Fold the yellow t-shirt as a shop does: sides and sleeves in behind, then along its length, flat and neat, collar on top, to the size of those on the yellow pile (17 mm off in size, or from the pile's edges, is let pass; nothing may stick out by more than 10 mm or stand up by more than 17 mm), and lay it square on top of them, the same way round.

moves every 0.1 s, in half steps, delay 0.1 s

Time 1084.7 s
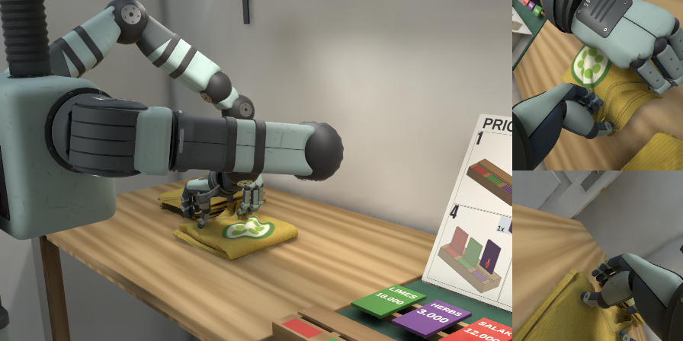C514 R459604591477593529441463572032t513517605i517562605m504562605r489562602e513552498 L480603607468589531449456573032t513483604i518438605m503439605r490438602e432502600

R487500504 L488500515
R487502504 L487500513
R486502503 L489500512502500499500
R486500503 L490500514
R488500502 L489500512
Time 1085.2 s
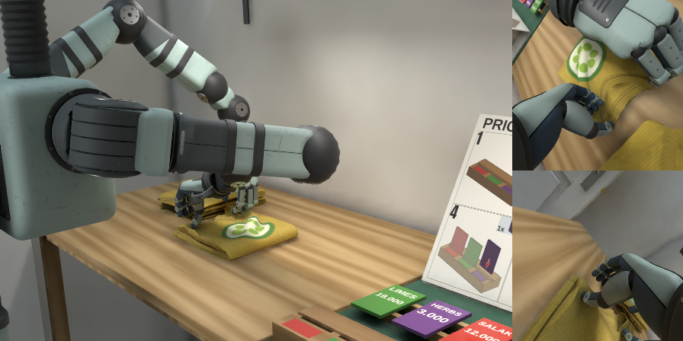C514 R456604593476593529441463572032t513517605i517562605m504562605r489562602e512553501 L478603611467589532449455573032t513483604i518438605m503439605r490438602e430502601

R488502502 L489500512501500502500
R488502502 L491500511503500501500
R486500503 L491500511503500501500
R487500500 L489500510
R487502500 L489500510503500501500
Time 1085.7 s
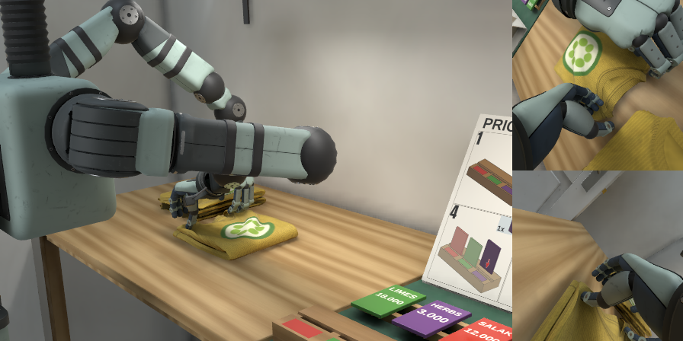C514 R453605594476593529441463572032t513517605i517562605m504562605r489562602e511554503 L475604615466588533449454573032t513483604i518438605m503439605r490438602e430502602

R488502502 L491500510
R490500501 L492500509
R489500499 L492500509
R489500499 L492500509501500502500
R491500499 L494500506
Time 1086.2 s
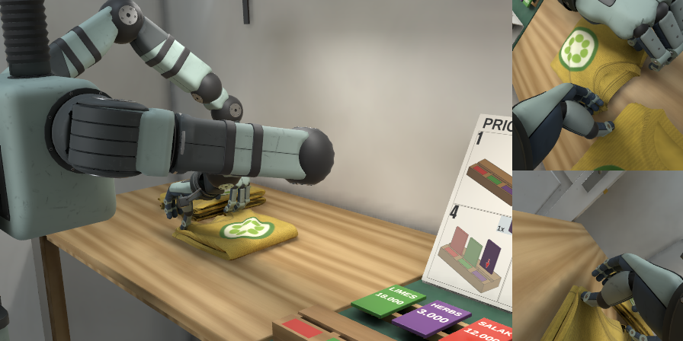C514 R450605594476593529441463572032t513517605i517562605m504562605r489562602e510554504 L473604618466588534450453572032t513483604i518438605m503439605r490438602e429502603

R494500500 L494498502
R496496499500502500500 L496494501
R496490499 L496492501
R496484499500504500500 L498490501499500498500
R495482497500506500500 L497486499
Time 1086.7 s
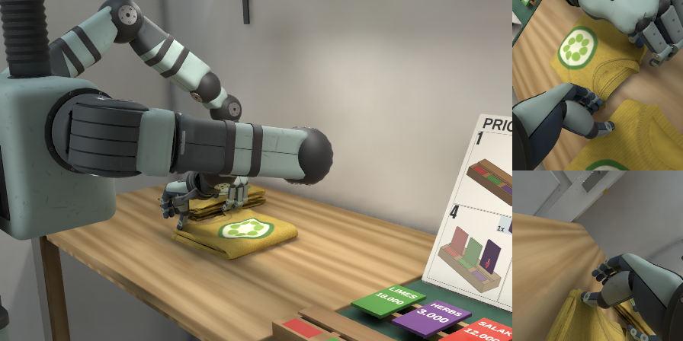C514 R449605594476593529442463572033t513517605i517562605m504562605r489562602e510554505 L472603619465587534450452572032t513483604i518438605m503439605r490438602e428501603

R496484495499508498500 L497484499497498497500
R497484491499510498500 L499486498497498497500
R497482486497514497500e504496492 L499486498497498497500
R497480480494520496500 L499482498495496497500
R495480474492524494500 L499482498494496496500
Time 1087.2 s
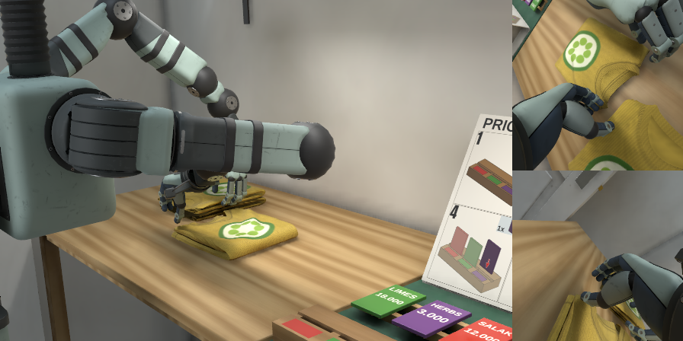C514 R448600593480594530448465578033t513517605i517562605m504562605r489562602e511552504 L472600619467589531448455573032t513483604i518438605m503439605r490438602e426499604

R495478472490526495500 L499480498494494496500
R496476470488530496500 L499480498494494494500
R497478467488530496500 L501480497494494494500
R499486479492518496500 L501488497495496497500
R499494492497506499500
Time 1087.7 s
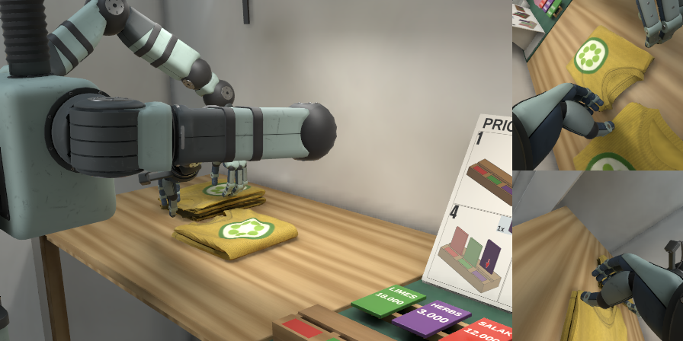C514 R448595585492597524469475592033t513517605i517562605m504562605r489562602e512544505 L473595619470592524442462572032t513483604i518438605m503439605r490438602e421497607

L499500498
hold
Rt500499500i500501500m500501500r500501500
R501498497499504498500t500495500i500505500m500504500r500505500 L496494499501496497500
R508498497497510499500t500492500i500508500m500508500r500508500 L495492504501492496500
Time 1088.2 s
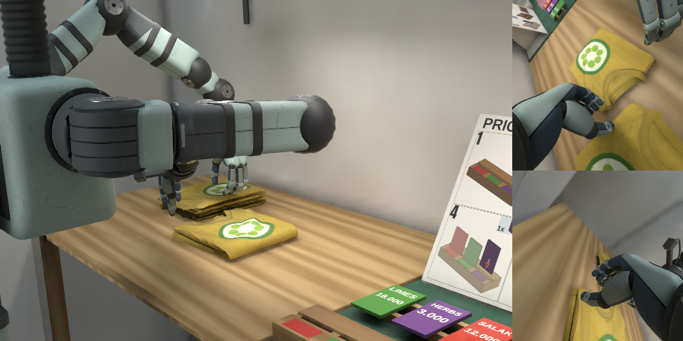C514 R448594584493597523471476593033t513517605i517562605m504562605r489563602e512542506 L473595619469592523442463572032t513483604i518438605m503439605r490438602e421497607

R509498497497512499500t500489500i500511500m500510500r500510500 L494492506499490496500
R512500498497514499500t500488500i500511500m500511500r500511500 L494492506499490496500e486504515
R514500497496514499500t500488500i500511500m500512500r500511500 L494492506499490496500
R514500497496516499500t500488500i500511500m500512500r500512500 L492490509501488496500
R516498497496518499500t500488499i500510500m500512500r500511500 L492490509501486496500
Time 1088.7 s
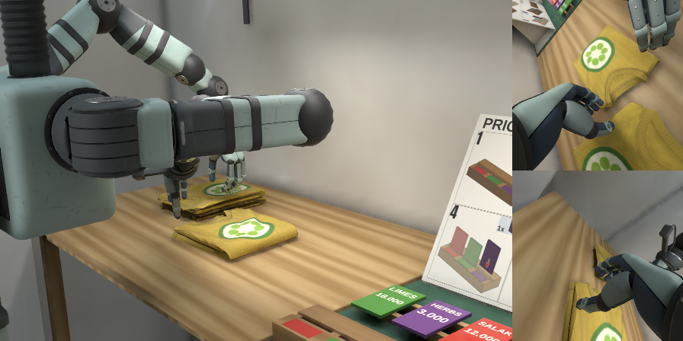C514 R452594584496598521482479596060t512503605i517576605m504576606r489576602e511540507 L472593620471594520434465567032t513483604i518438605m503439605r490438602e417496610

R518498496496518499500t500490498i500507499m500510499r500510500e499496509 L492490507501486496500
R518498496496518499500i500506499e497494510 L492490509501486496500
R518498496496520501500m500503500 L491488510500484494500
R518500498496520499500m500501500 L491488510500484494500
R518500498496520499500 L489490510499482496500
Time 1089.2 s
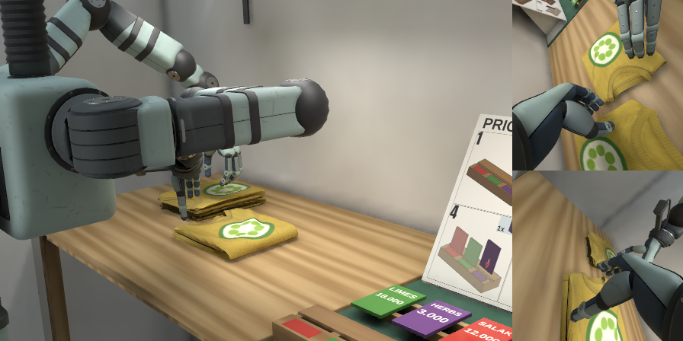C514 R457594584500599517499483599081t512490603i518587605m503589605r489590602e510536510 L470591623473595516424469557032t513483604i518438605m503439605r490438602e411494612

R520500497496522499500 L489490512501482496500
R520500497496522499500 L491490511500482494500
R520500497494522502500 L489490512500480494500
R521500499494524502500 L489490512501480496500
R523500499496524501500 L489490510499480496500
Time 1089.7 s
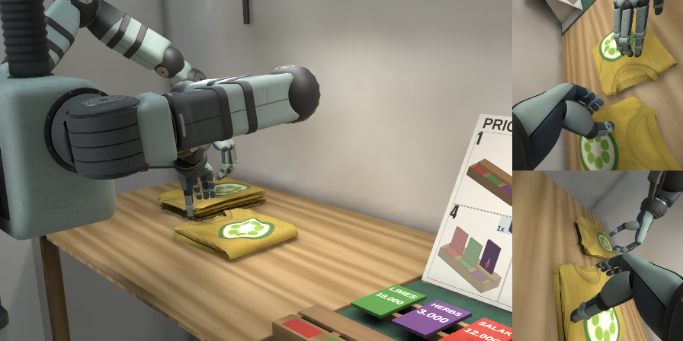C514 R463595583502599512519488597081t512489603i518588605m503589605r489590602e507531514 L468588627475596511414473543032t513483604i518438605m503439605r490438602e404493614

R523500499496526501500e484466516 L489490510498478494500
R525502500494528502500e477454520 L489490512500478494500
R525504500494528502500e474456522 L487490513501478496500
R525506500494528502500e477466518 L487490513499478496500
R528506501494530502500e475470519 L489492510498478494500
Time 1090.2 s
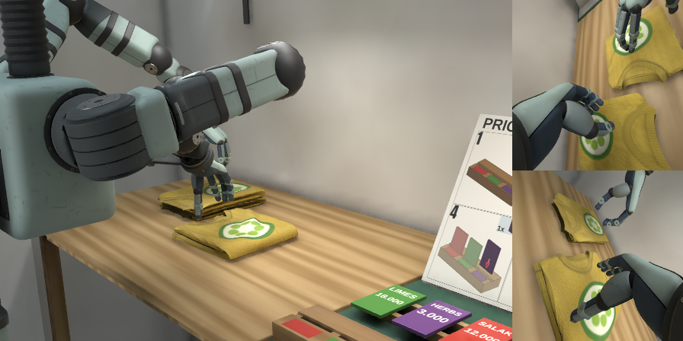C514 R470596584503600506543493590081t512489603i518588605m503589605r489590602e502522520 L465586630478597506406477524032t513483604i518438605m503439605r490438602e398492616

R528508501497530503500e475474519 L489494510499478496500
R526508502497528503500e478478516 L487492513501478496500
R523510501497526503500e476480517 L487492511501478496500
R521510499496524501500e476484517 L487492511501478496500
R517510501496520501500e477490518 L487492511501478496500
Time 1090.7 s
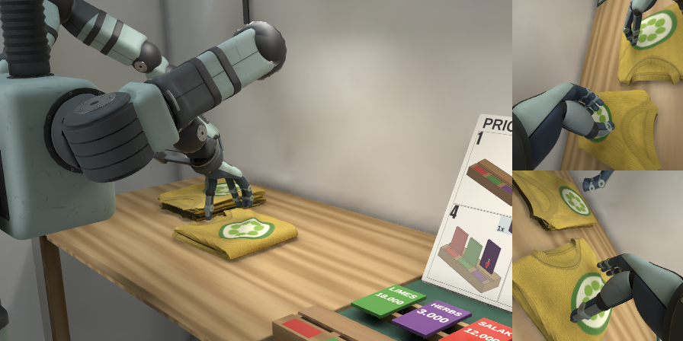C514 R477598585501600502566498575081t512489603i518588605m503589605r489590602e495515524 L462585634481598501402481504032t513483604i518438605m503439605r490438602e391491617

R513510500499516503500e484494514 L489492510501480496500
R508510499501514502500e487498511 L489492510501480496500
R503510497500510500500e487500511 L488494508501480496500
R501510497500506500500e491504510 L488494508501480496500
R499510498500504500500 L489494510501480496500
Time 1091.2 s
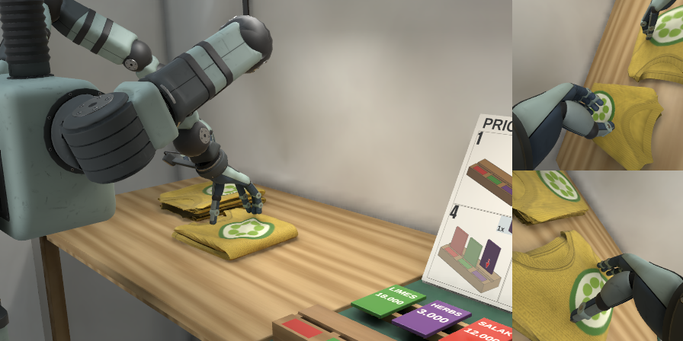C514 R480601585500600500577500564081t512489603i518588605m503589605r489590602e490513528 L459583637486599498402485485032t513483604i518438605m503439605r490438602e386491617

R499512496500504500500 L488496508501480497500
R499512498 L490494508501482497500
R499512498502502499500 L489494506501484497500
R499512496502502499500 L489496506501484497500
R499510496500502500500 L489496506501484497500
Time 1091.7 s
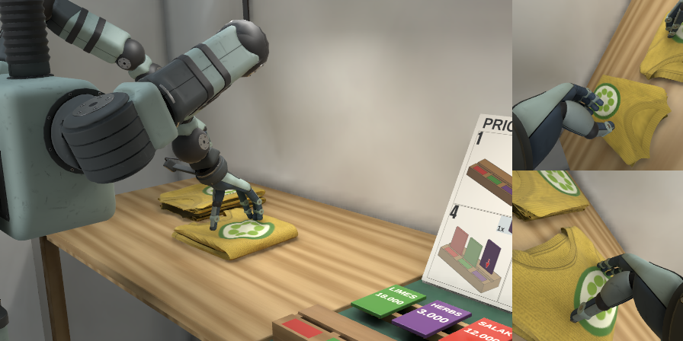C514 R480605585500600500579500562081t512489603i518588605m503589605r489590602e489515530 L456582640489599496406489467032t513483604i518438605m503439605r490438602e382490617

R499510498500502500500 L491496505501486497500
R499510498 L493498504501488497500
R499508496 L493498504501490497500
L496498501502494499500
R499500498
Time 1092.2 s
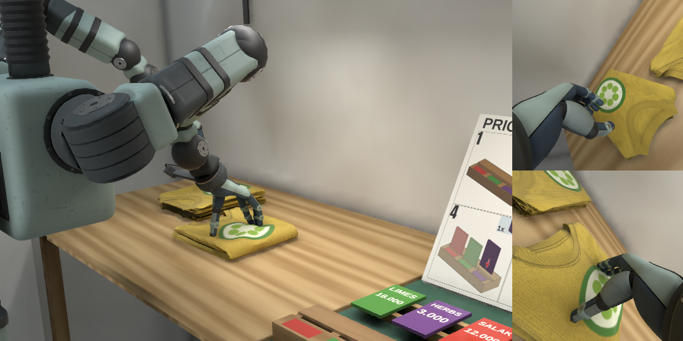C514 R480608585500600500580500561081t512489603i518588605m503589605r489590602e488517531 L454582642492600495411491456032t513483604i518438605m503439605r490438602e380490617

L499498496500500500500
L499498496
hold
R499500496
R499506496501500497500
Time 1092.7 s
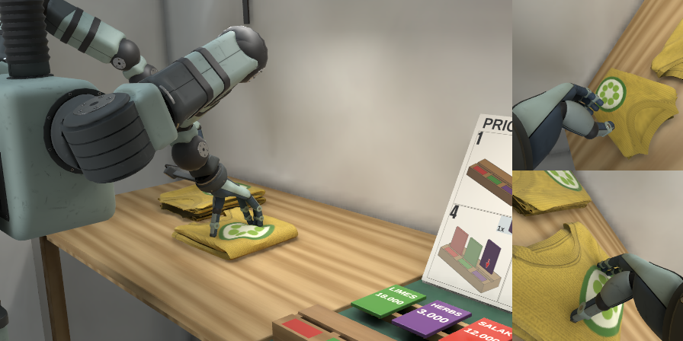C514 R480608585500600500580500561081t512489603i518588605m503589605r489590602e488517531 L454582642492600496411491455032t513483604i518438605m503439605r490438602e380490617

R501510497
R499506498
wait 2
Ri500502499
Rt501501500
R501502497i500503499
R501504497
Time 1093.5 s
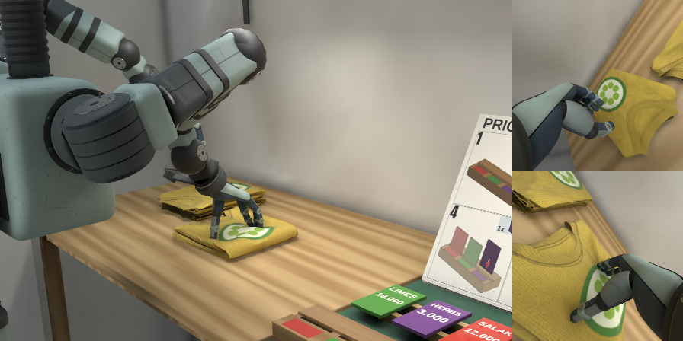C514 R480609585502600501580498561081t512489603i517587605m503590605r489590602e488518532 L454582642492600496411491455032t513483604i518438605m503439605r490438602e380490617

R499504496
Ri501502499
hold
Rm500500501
hold
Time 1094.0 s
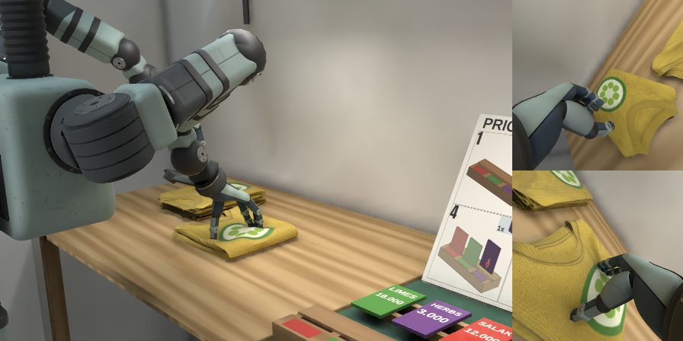C514 R480610585502600501580498561081t513490603i518589604m504590605r489590602e488518532 L454582642492600496411491455032t513483604i518438605m503439605r490438602e380490617

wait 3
R499502496t500501500
R496502493t500502500i500503499
R493502492500498500500m499499500
R490502491500496500500t501503500
R490502489501496502500
